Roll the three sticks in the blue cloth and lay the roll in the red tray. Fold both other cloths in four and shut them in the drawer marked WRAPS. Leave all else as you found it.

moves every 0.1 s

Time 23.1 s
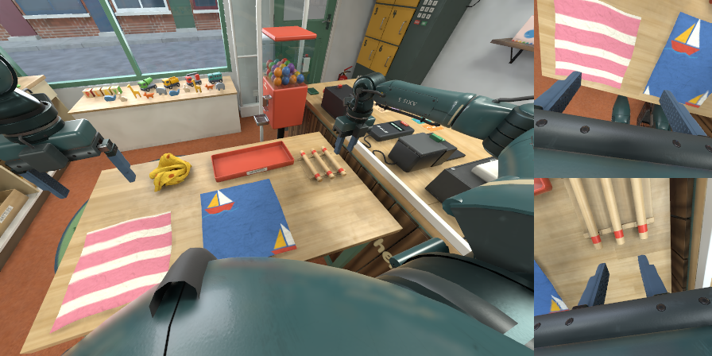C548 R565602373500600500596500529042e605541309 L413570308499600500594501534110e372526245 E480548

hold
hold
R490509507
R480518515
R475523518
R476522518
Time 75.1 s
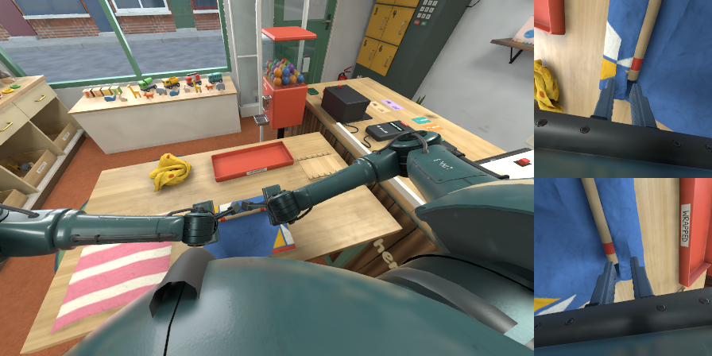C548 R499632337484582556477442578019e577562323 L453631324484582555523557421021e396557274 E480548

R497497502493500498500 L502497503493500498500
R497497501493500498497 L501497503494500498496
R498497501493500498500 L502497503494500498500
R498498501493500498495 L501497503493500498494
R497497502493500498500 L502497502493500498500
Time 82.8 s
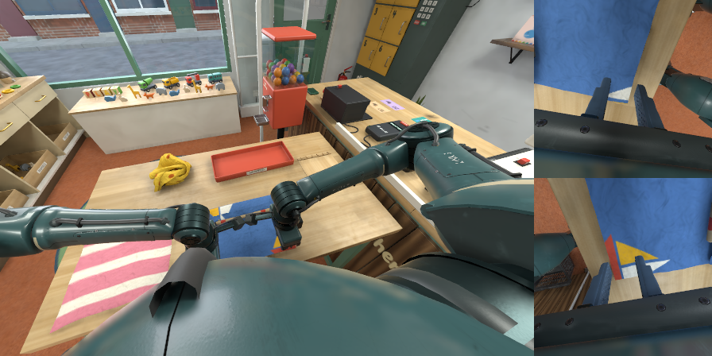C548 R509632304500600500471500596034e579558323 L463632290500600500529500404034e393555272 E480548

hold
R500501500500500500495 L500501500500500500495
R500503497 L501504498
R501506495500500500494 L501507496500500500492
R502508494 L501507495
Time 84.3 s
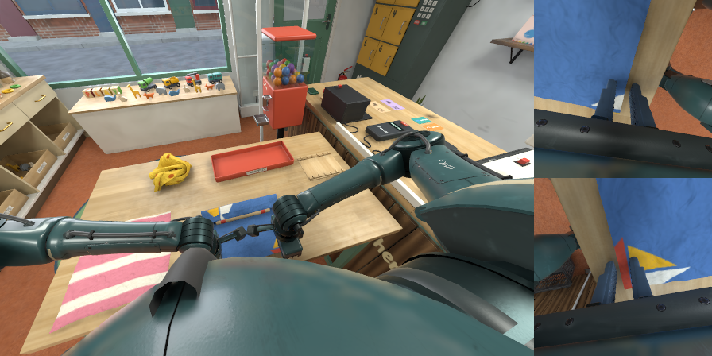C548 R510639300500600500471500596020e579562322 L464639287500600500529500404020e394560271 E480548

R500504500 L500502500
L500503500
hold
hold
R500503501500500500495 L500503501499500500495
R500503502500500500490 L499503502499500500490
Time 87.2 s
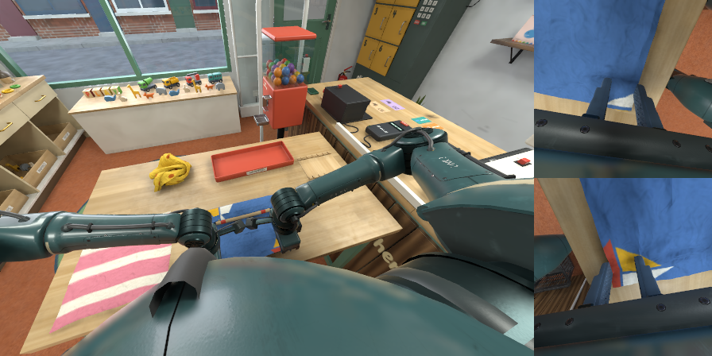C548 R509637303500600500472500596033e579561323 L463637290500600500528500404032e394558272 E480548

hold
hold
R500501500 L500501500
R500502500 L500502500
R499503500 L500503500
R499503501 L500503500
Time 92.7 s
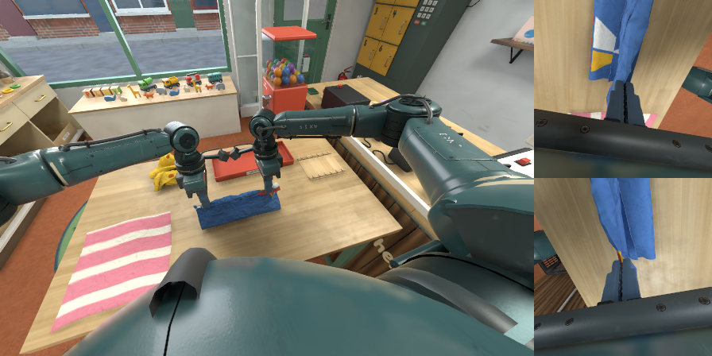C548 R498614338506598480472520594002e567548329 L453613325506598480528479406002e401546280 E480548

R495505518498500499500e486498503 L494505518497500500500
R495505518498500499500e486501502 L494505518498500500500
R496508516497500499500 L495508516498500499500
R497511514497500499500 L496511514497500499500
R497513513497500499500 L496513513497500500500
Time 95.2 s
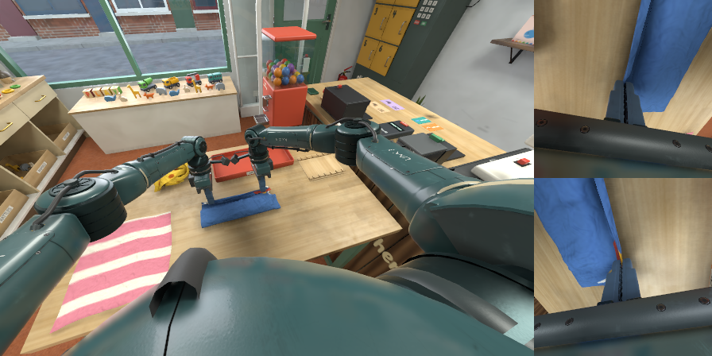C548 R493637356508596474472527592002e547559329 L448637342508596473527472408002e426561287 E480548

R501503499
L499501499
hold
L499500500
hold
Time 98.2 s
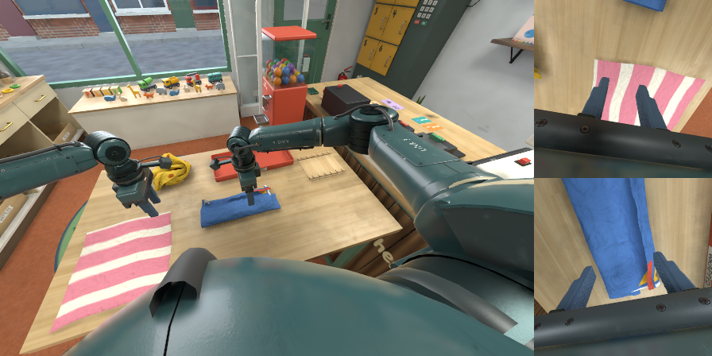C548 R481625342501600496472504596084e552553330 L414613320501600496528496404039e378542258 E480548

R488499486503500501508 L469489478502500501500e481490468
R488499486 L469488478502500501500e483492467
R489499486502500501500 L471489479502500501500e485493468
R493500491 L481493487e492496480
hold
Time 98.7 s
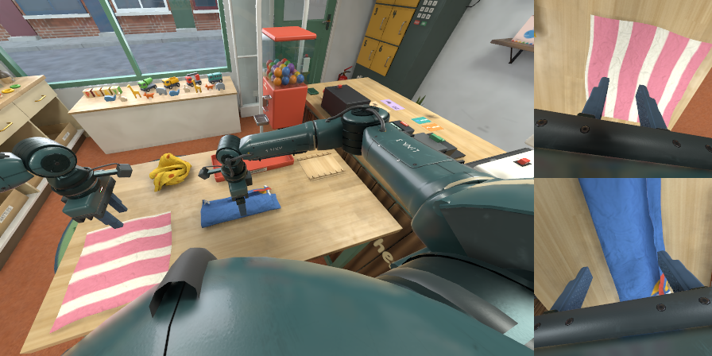C548 R475625335500600500472500596092e549553330 L399607310500600500528500404039e370538242 E480548

hold
hold
R500507500500500500497
R500514500500500500494
R500518500 L500500500
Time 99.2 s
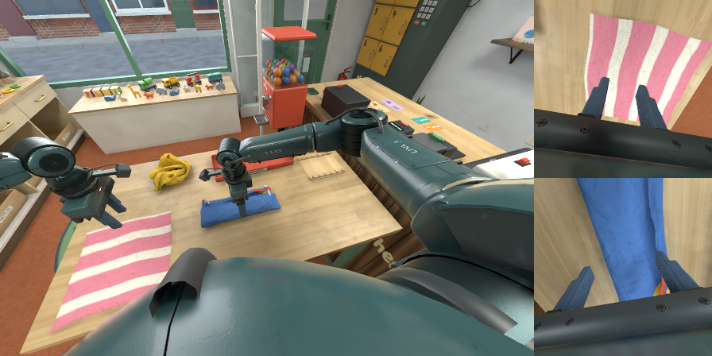C548 R475628335500600500472500596086e548554330 L399607310500600500528500404039e370538242 E480548

R500517500
R500513500
R500509500
R500507500
R500507500
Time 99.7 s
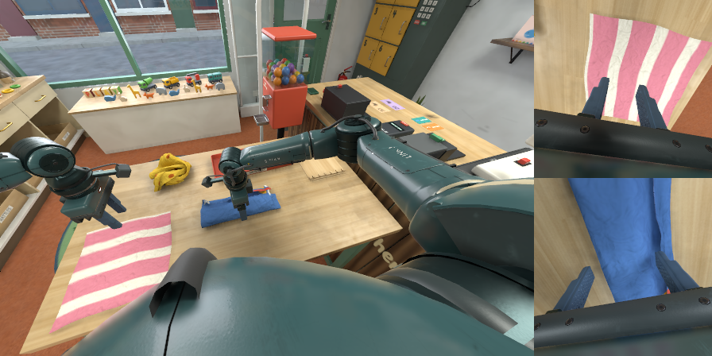C548 R475635335500600500472500596086e547558329 L399607310500600500528500404039e370538242 E480548

R500507500
R500507500
R500507500
R500507500
hold
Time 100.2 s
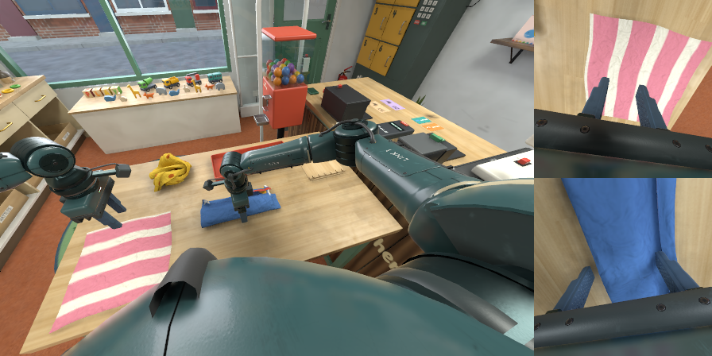C548 R475638335500600500472500596086e546560328 L399607310500600500528500404039e370538242 E480548

hold
hold
R500500500500500500497
hold
R500500500500500500497
R500500500500500500497
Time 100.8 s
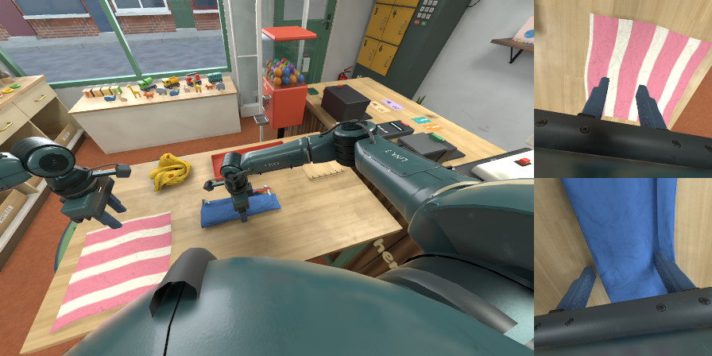C548 R475639335500600500472500596082e546560328 L399607310500600500528500404039e370538242 E480548

R500500500500500500497
R500500500500500500497
R500500500500500500497
R500500500500500500497
R500500500500500500497
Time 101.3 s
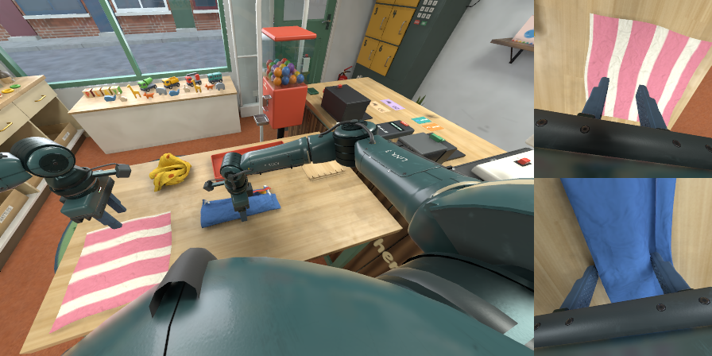C548 R475639335500600500472500596074e546560328 L399607310500600500528500404039e370538242 E480548

R500500500500500500497
R500500500500500500497
R500500500500500500497
R500500500500500500497
R500500500500500500497
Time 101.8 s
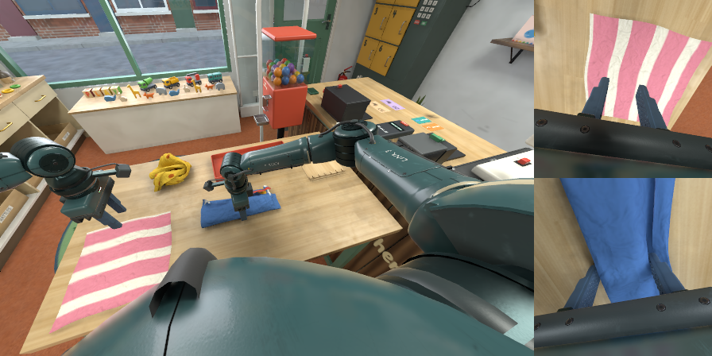C548 R475639335500600500472500596067e546560328 L399607310500600500528500404039e370538242 E480548

R500500500500500500497
R500500500500500500497
R500500500500500500497
R500500500500500500497
hold
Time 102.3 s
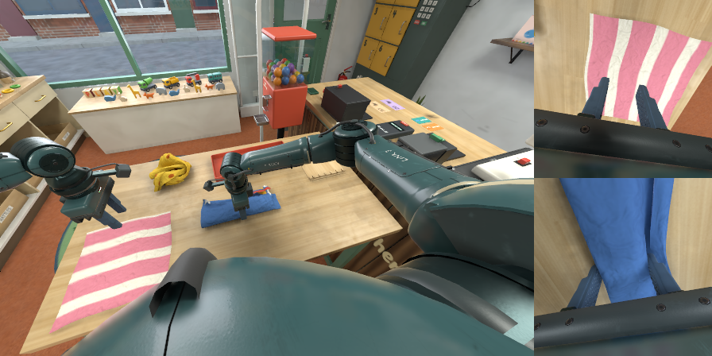C548 R475639335500600500472500596061e546560328 L399607310500600500528500404039e370538242 E480548

R500500500500500500497
hold
R500500500500500500497
hold
R500500500500500500497
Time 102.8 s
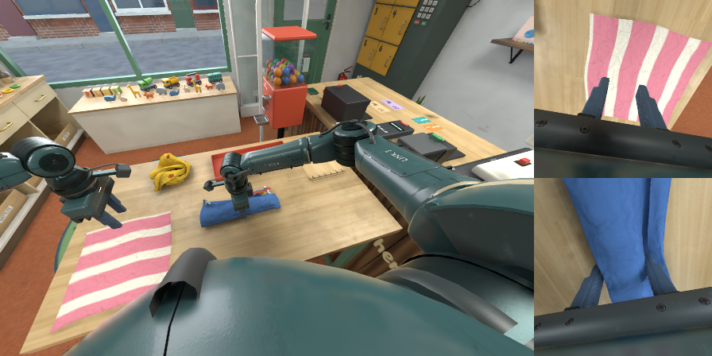C548 R475639335500600500472500596055e546560328 L399607310500600500528500404039e370538242 E480548

hold
R500500500500500500497
hold
R500499500500500500497
R500497500e500496501
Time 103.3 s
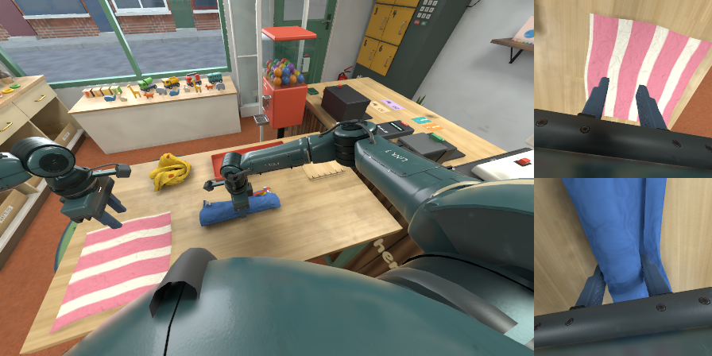C548 R475639335500600500472500596047e546560328 L399607310500600500528500404039e370538242 E480548

R500495500500500500497e499493502
R500494500e501496501
R500494499500500500497e501497501
R500494500
R500493502501500500497
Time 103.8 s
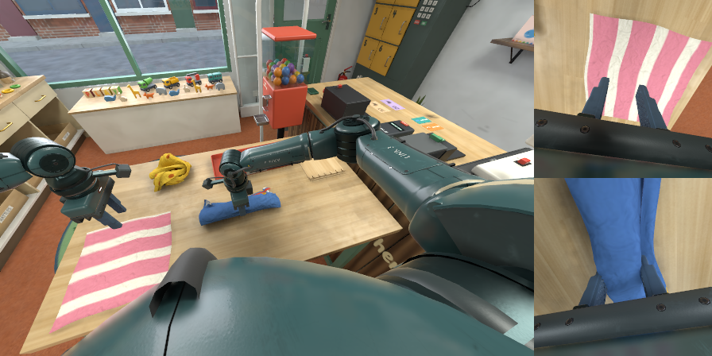C548 R475636335500600500472500596041e547557329 L399608310500600500528500404039e370538242 E480548

R501491506
R503489508502500501497
R504487510503499501500
R503487510503499501497
R502487510503500500500
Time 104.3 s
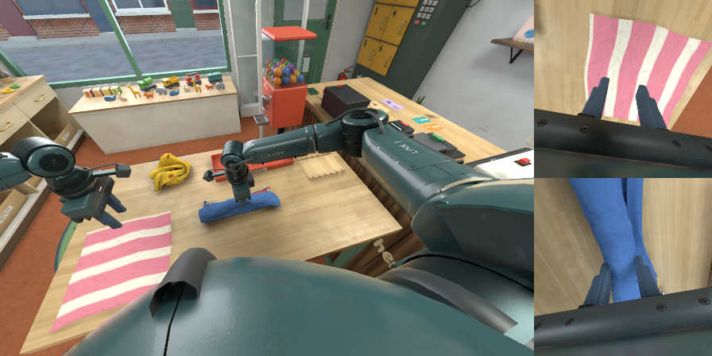C548 R476630339499600504471496596032e549554330 L399607310500600500528500404039e370538242 E480548

R503488509502500500497
R502491506
R501497502501500501497
hold
R500501500500500500497
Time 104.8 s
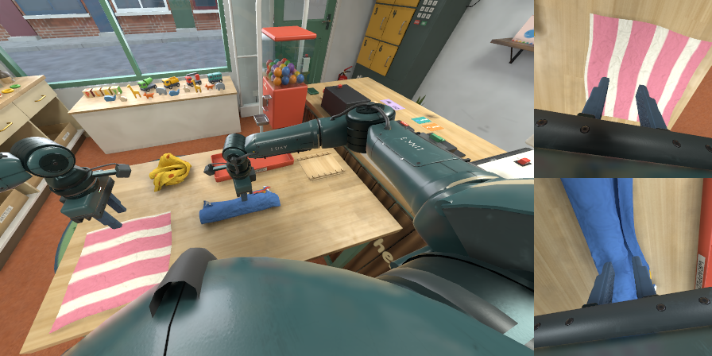C548 R477626341498600507471493595026e551552331 L399607310500600500528500404039e370538242 E480548

hold
R500500500500500500497
hold
R500500500500500500497
hold
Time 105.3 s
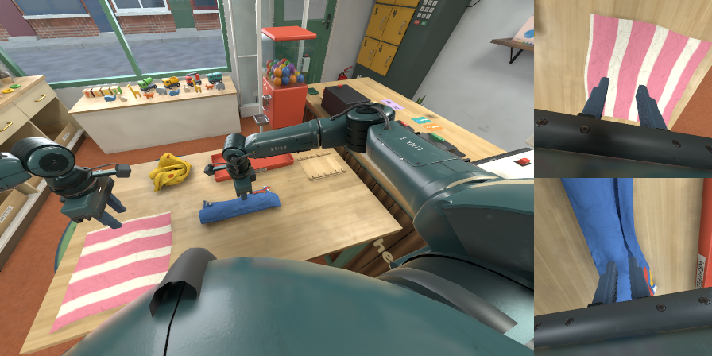C548 R477626341498600507471493595017e551552331 L399607310500600500528500404039e370538242 E480548

R500500500500500500497
R500500499500500500516 L504503501501500497508
R499500498499500500500 L512510505503500491500
R498500497499500500525 L519517508504500486511
R497500496499500499500 L523519509505500484500
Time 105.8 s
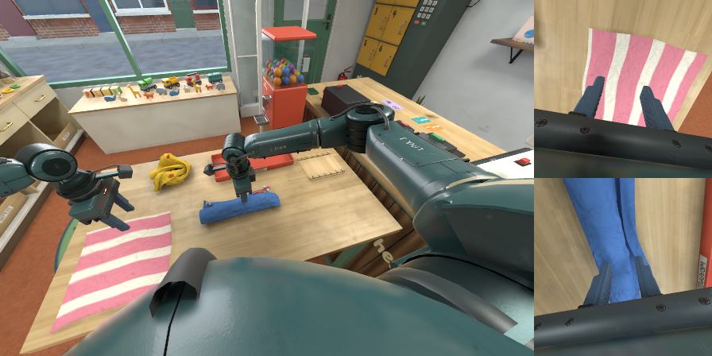C548 R477626341498600506471494596033e550552331 L402610311509600502528500404051e370541242 E480548

R498500496498500499517 L524519509505499483507
R498500496 L523518508505499483500
R498500496498500500511 L523518508505500483506
R498500495 L523518508506500483500
R498500496499500499512 L522518508506500483507
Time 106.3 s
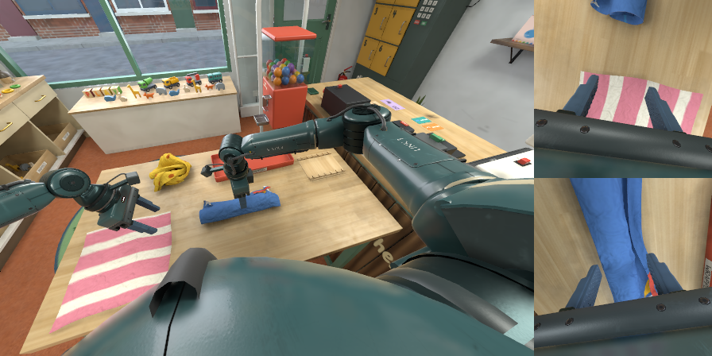C548 R475626338499600503471497596064e549552330 L416621316542590512528499404066e371551241 E480548

R498500496498500499500 L522517509505500484500
R498500496498501499512 L522516509505500484507e506520503
R498500496 L522517508505500484500e508523503
R498500496499500500500 L518514506505500486500e508522503
R499500498 L510507504503499492500
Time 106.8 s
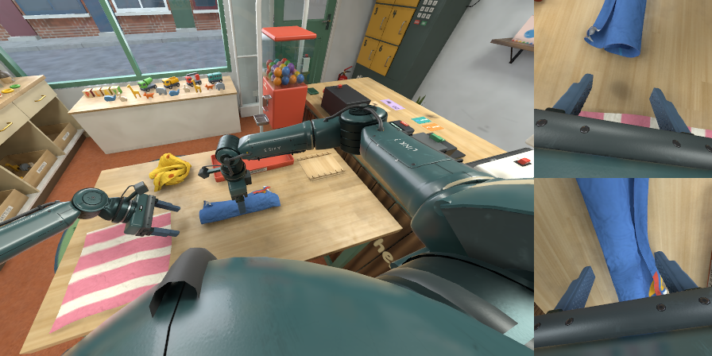C548 R474626336500600500472500596085e547553330 L428630320567572519528500404080e374562242 E480548

hold
L500500500
hold
hold
R500506500500500500497
R501512499
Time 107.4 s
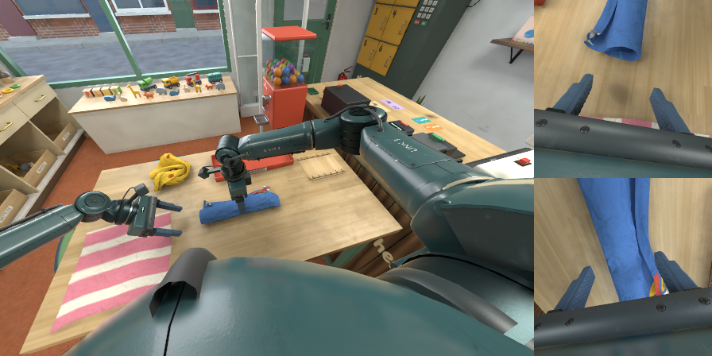C548 R474627336500600500472500596085e547553330 L429631321568571520528500404080e375563242 E480548

R501515498
R501514498500500500497
R500512499
R500509500500500500497
R500508500
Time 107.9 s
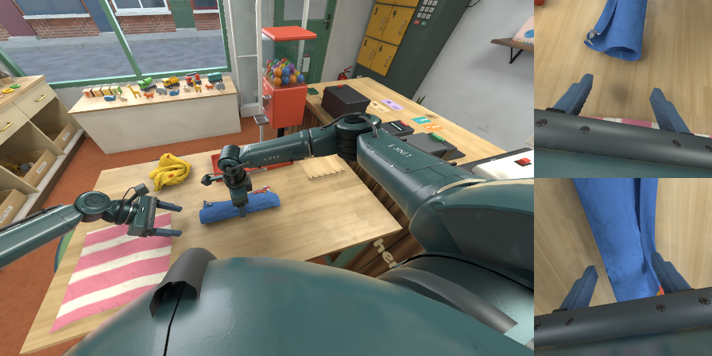C548 R475634336500600500472500596076e546556329 L429631321568571520528500404080e375563242 E480548

R500508500500500500497
R500508500
R500508500500500500497
R500508500
R500507500
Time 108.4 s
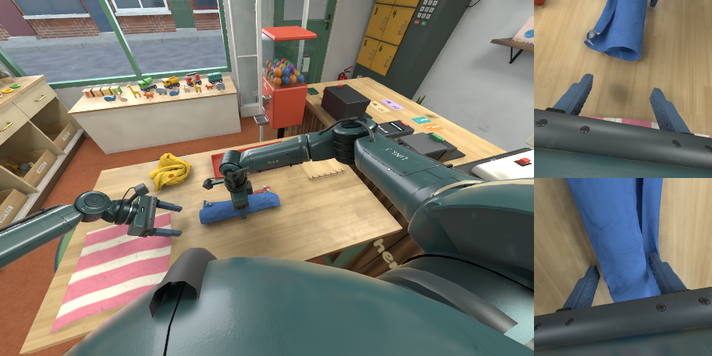C548 R475638336500600500472500596070e546559329 L429631321568571520528500404080e375563242 E480548

R500504500
hold
hold
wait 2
R500500500500500500495
hold
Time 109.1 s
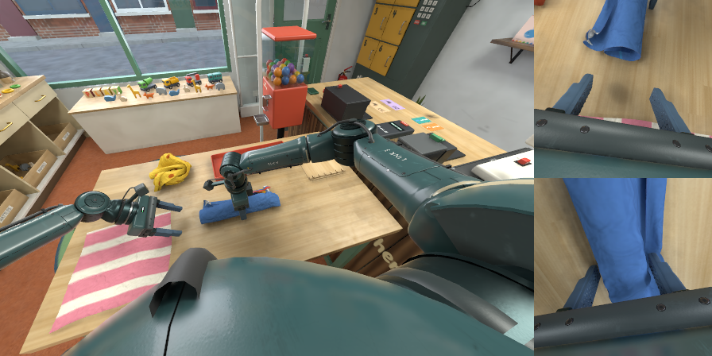C548 R475639336500600500472500596065e546559329 L429631321568571520528500404080e375563242 E480548

hold
R500500500500500500495
hold
R500500500500500500495
hold
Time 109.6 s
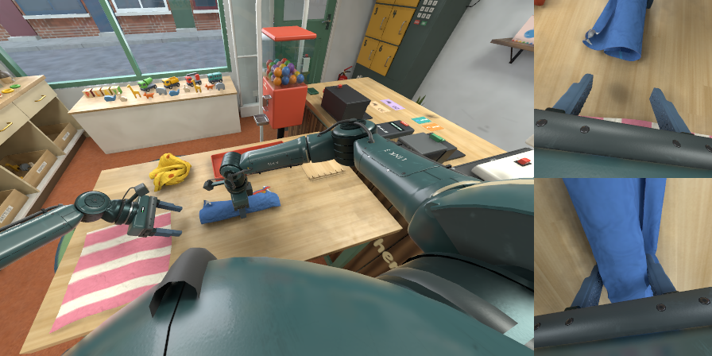C548 R475639336500600500472500596055e546559329 L429631321568571520528500404080e375563242 E480548

R500500500500500500495
hold
R500501500500500500495
hold
R500500499500500500495
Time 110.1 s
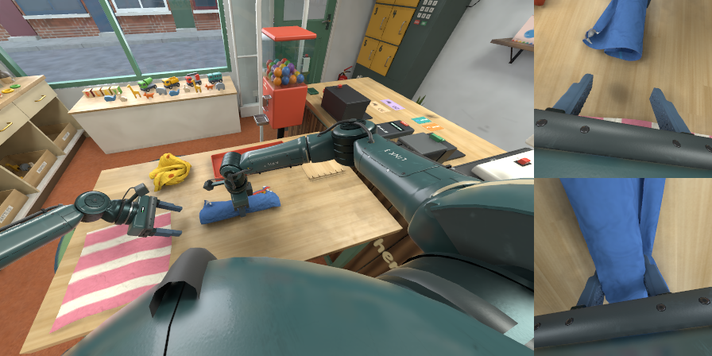C548 R475639336500600500472500596042e546559329 L429631321568571520528500404080e375563242 E480548

hold
R500500500500500500495
hold
R500500500500500500495
hold
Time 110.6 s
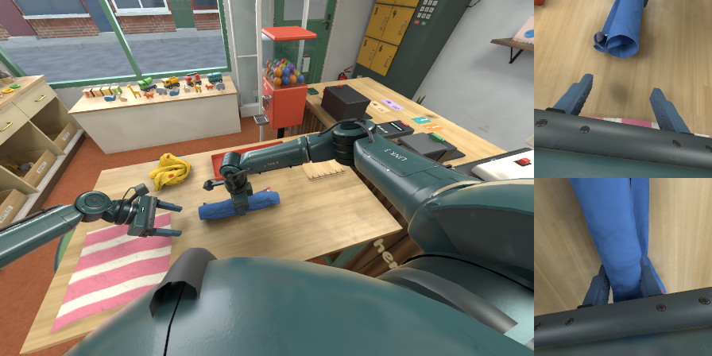C548 R474639335500600500472500596034e546559329 L429631321568571520528500404080e375563242 E480548

R500501500500500500495
hold
R501502500499500500495
hold
R500502500500500500504
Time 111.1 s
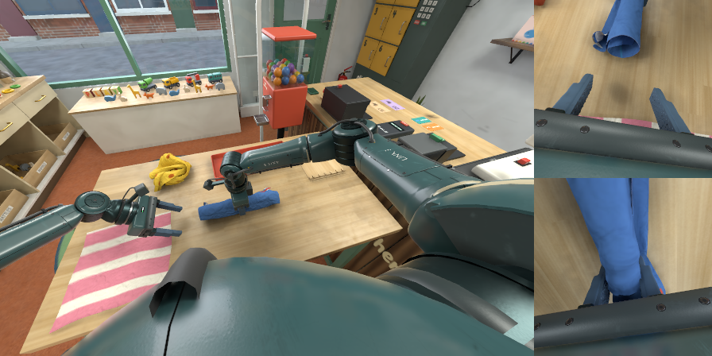C548 R474639336500600500471500596032e546559329 L429631321568571520528500404080e375563242 E480548

hold
hold
hold
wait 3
R501500500
R501498500
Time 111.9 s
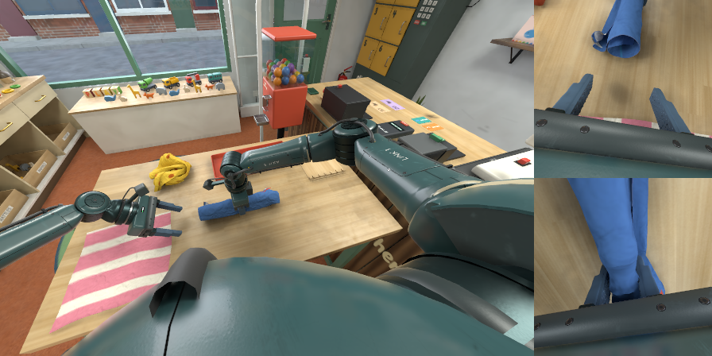C548 R475638336499600500471500596029e546559329 L429631321568571520528500404080e375563242 E480548

R500497500500500499504
R500497499500500499504
R500495499500500500504
R500494500500500500504
R499494501
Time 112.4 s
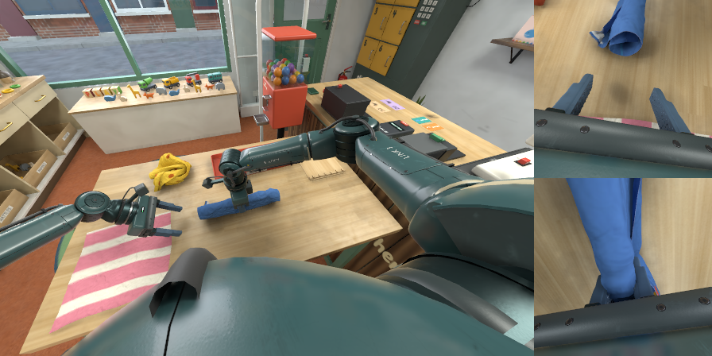C548 R475636335500600500471500596022e546558329 L429631321568571520528500404080e374563242 E480548

R499494500
R500493501
R500492501
R500491501
R500491501
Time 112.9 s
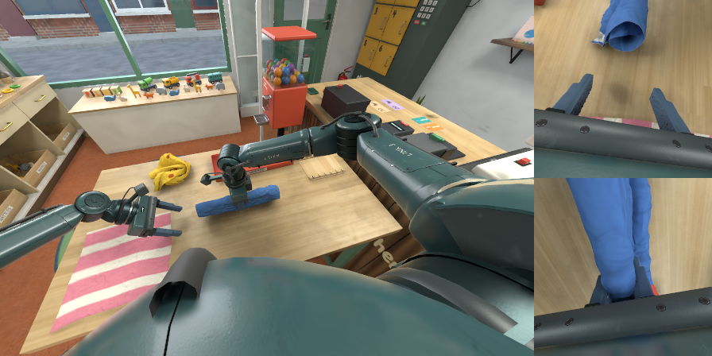C548 R475632336500600500471500596022e546556329 L429631321568571520528500404080e375563242 E480548

R500491501
R500492501
R499492501
R499492501
R500495500
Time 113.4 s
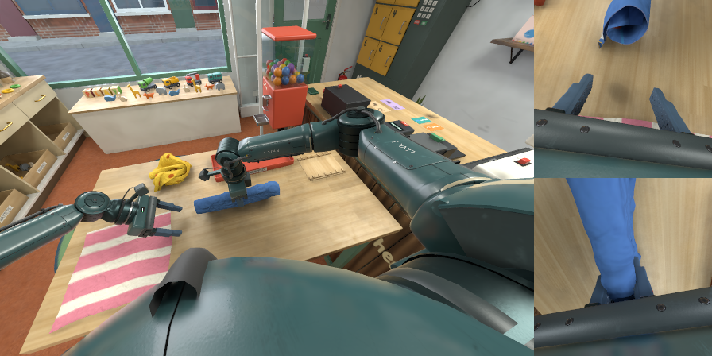C548 R474628336500600500471500596022e547554330 L429631321568571520528500404080e375563242 E480548

hold
hold
hold
hold
hold
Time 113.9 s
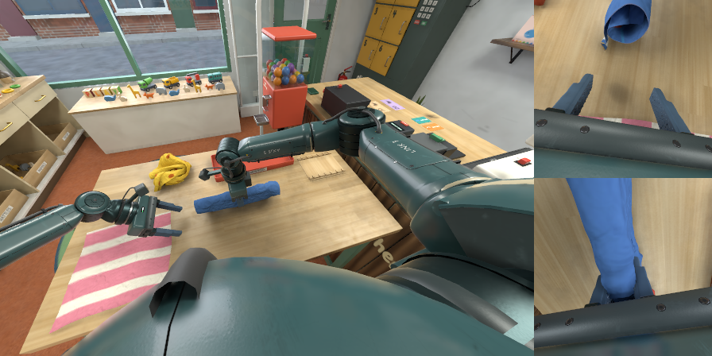C548 R474628336500600500471500596022e547554330 L429631321568571520528500404080e375563242 E480548

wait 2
R500499500
R500499501
R504498509502500501500
R509498518504500502500
R511497522504500502500
R511497523504499501500
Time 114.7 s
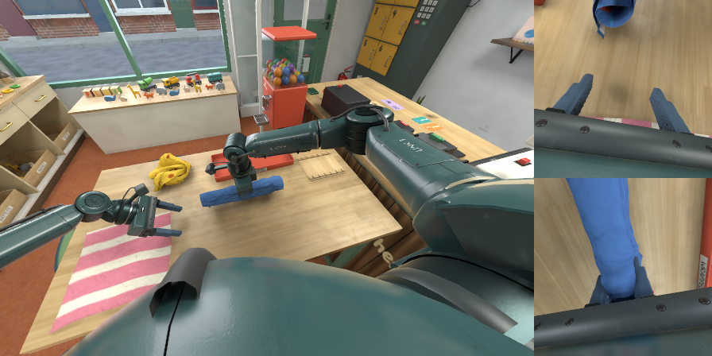C548 R478627344498600505471495596022e551553330 L429631321568571520528500404080e374563242 E480548

R510497523505499501500
R510497522505500501500
R510497522505500502500
R511497522505499502500
R511497522505499501500
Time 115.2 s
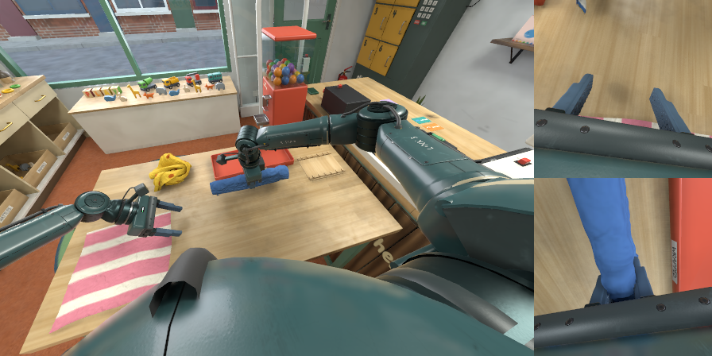C548 R484626356495599514470485594022e556551330 L429631321568571520528500404080e375563242 E480548

R511497522505500501500
R510497522505500502500
R510497523505499502500
R510497523505499501500
R509498522505500501500
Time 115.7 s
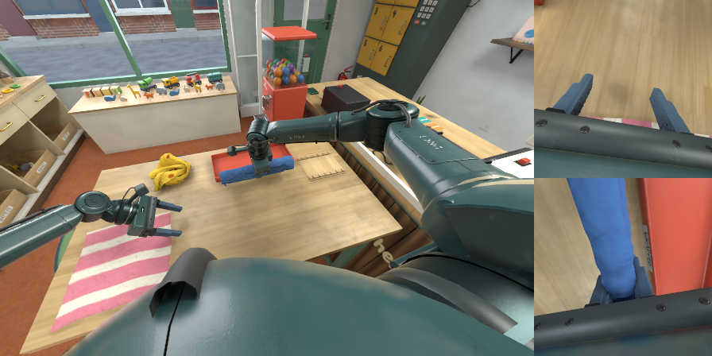C548 R489624368493597523470476592022e561550330 L429631321568571520528500404080e375563242 E480548

R504500520505500501500
R499502518504500501500
R495502517504500501500
R495502517504500502500
R495503517504500502500
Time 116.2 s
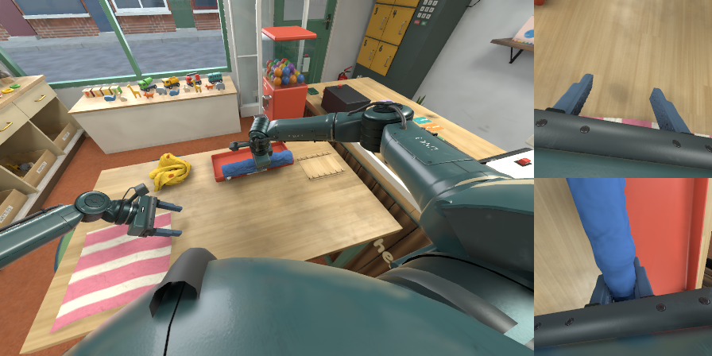C548 R488626378490595530471468590022e559551330 L429631321568571520528500404080e375563242 E480548

R495503517504500501500
R494503517505499501500
R495502517505500501500
R496502517504500502500
R495503516504500502500
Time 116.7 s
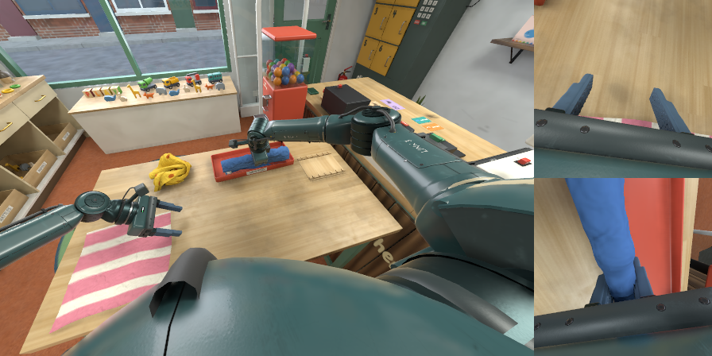C548 R485627387487592537472461587022e554553330 L429631321568571520528500404080e375563242 E480548

R496504513503500501500
R497504509
R497504506501500500500
R498504506
R498504507501500500500
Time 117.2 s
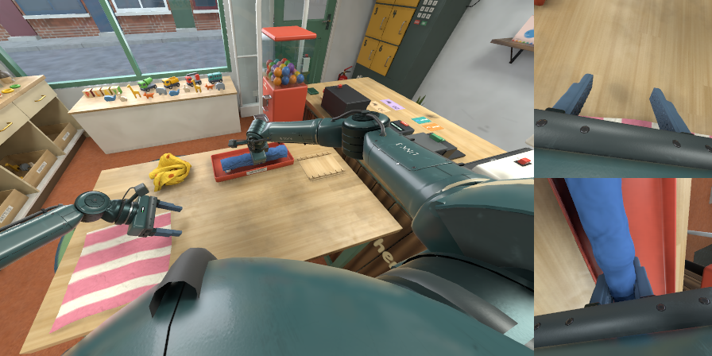C548 R484630391487591540472458586022e550555330 L429631321568571520528500404080e375563242 E480548

R498503506501500501500
R498504506
R498504507501500500500
R497504506502500500500
R498504506
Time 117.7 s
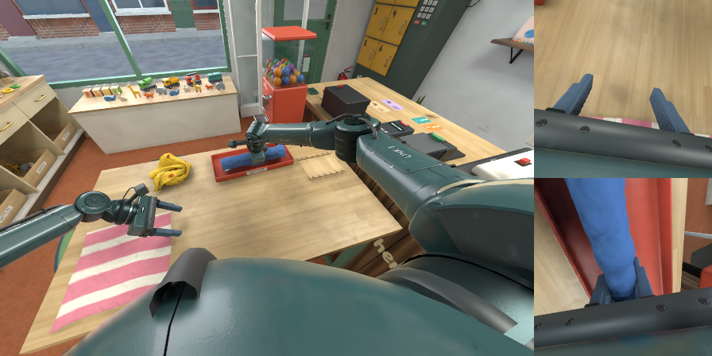C548 R482632395487590542472456586022e547557329 L429631321568571520528500404080e375563242 E480548

R499504507501500500500
R497504507
R497504506501500501500
R498504506501500501500
R498503506
